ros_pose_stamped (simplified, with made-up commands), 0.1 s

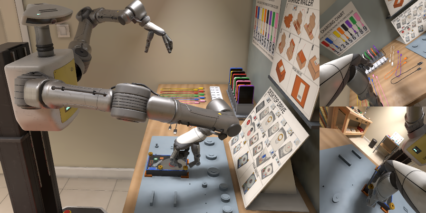R 602 -213 51, -4 1 -100, -99 -14 4, 12, tips 16 31 122, 18 71 124, 7 47 79, -11 43 71. L 451 419 335, 0 0 -100, -100 0 0, 104, tips 9 10 133, 25 -112 135, 6 -113 135, -11 -113 131. Base. Camera 605 -1133 662, -9 92 -38, 100 9 -2
right_pose: {position: {x: 0.6017, y: -0.2130, z: 0.0506}, orientation: {x: 0.756, y: -0.655, z: -0.019, w: 0.008}}
right_gripper: {position: 0.0118}
right_thumb: {thumb_x: 0.0164, thumb_y: 0.0306, thumb_z: 0.1220}
right_index: {index_x: 0.0178, index_y: 0.0707, index_z: 0.1237}
right_middle: {middle_x: 0.0069, middle_y: 0.0466, middle_z: 0.0792}
right_ring: {ring_x: -0.0105, ring_y: 0.0433, ring_z: 0.0706}
left_pose: {position: {x: 0.4512, y: 0.4189, z: 0.3347}, orientation: {x: -0.707, y: 0.707, z: -0.001, w: 0.001}}
left_gripper: {position: 0.1037}
left_thumb: {thumb_x: 0.0088, thumb_y: 0.0099, thumb_z: 0.1331}
left_index: {index_x: 0.0249, index_y: -0.1125, index_z: 0.1348}
left_middle: {middle_x: 0.0065, middle_y: -0.1126, middle_z: 0.1353}
left_ring: {ring_x: -0.0114, ring_y: -0.1133, ring_z: 0.1313}
base: {forward: 0.0000, left: 0.0000, turn_left: 0.000}

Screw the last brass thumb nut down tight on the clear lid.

right_pose: {position: {x: 0.6012, y: -0.2137, z: 0.0521}, orientation: {x: 0.907, y: -0.421, z: -0.010, w: 0.019}}
right_gripper: {position: 0.0121}
right_thumb: {thumb_x: 0.0163, thumb_y: 0.0306, thumb_z: 0.1219}
right_index: {index_x: 0.0178, index_y: 0.0697, index_z: 0.1237}
right_middle: {middle_x: 0.0069, middle_y: 0.0467, middle_z: 0.0805}
right_ring: {ring_x: -0.0106, ring_y: 0.0434, ring_z: 0.0705}
left_pose: {position: {x: 0.4513, y: 0.4189, z: 0.3355}, orientation: {x: -0.707, y: 0.707, z: -0.002, w: 0.001}}
